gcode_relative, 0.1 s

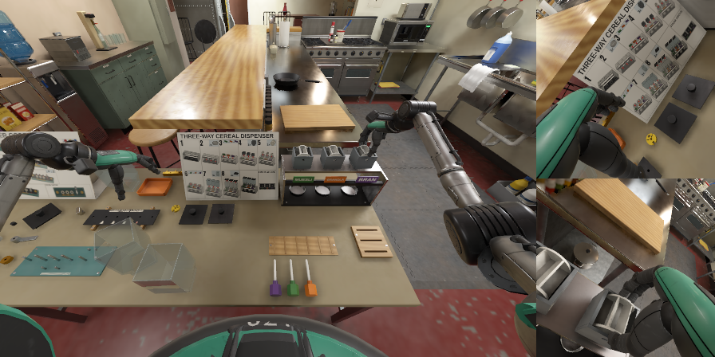R 652 -380 1048, -1 1 -100, 100 0 -1, 48, tips 14 14 124, 24 77 125, 6 77 125, -10 43 55, -22 42 51. L 454 385 1065, 1 1 -100, -90 43 0, 96, tips 15 12 123, 21 -106 124, 4 -106 125, -13 -107 122, -28 -104 102. Base. Head 0 45. Camera 87 0 1458, 70 0 -71, 0 -100 0

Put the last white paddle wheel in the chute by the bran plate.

T1 G91 G1 X0.0 Y0.0 Z0.0 A0.0 B0.0 C0.0 S50.1
